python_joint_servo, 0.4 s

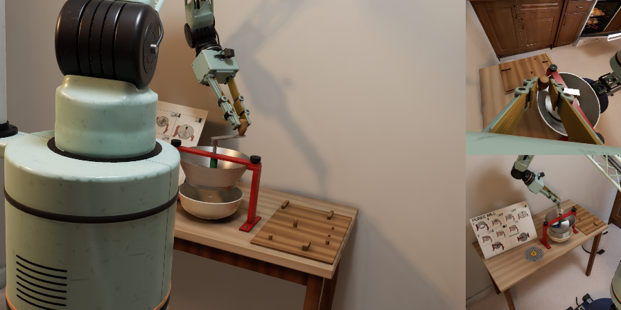R joints -14 55 90 -32 74 154, 750 1 278, -36 -62 -70, -87 49 0, 30. Torso joints 275. Camera -732 -500 623, 91 31 -28, 35 -93 11
arm.servo_j([-0.246, 0.958, 1.565, -0.567, 1.286, 2.685])
arm.gripper.move(0.030)
torso.move(0.275)

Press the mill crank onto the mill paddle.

arm.servo_j([-0.244, 0.968, 1.567, -0.567, 1.273, 2.690])
arm.gripper.move(0.000)
